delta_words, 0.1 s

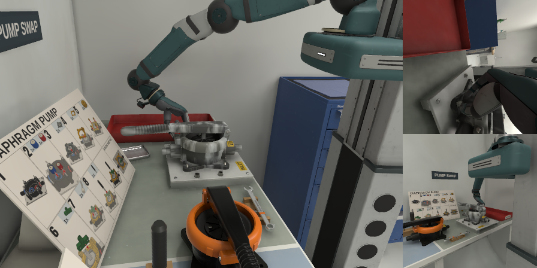R -59 398 923, 23 80 -55, 93 -2 36, 12, tips 15 28 124, 16 65 125, 6 44 74. Base. Camera 478, 2 39 92, 100 -4 0

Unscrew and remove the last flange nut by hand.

R right 3 down 4 near 9 tipnear 1 ccw 2 close 1t500500500i500500500m500500500 B500500500
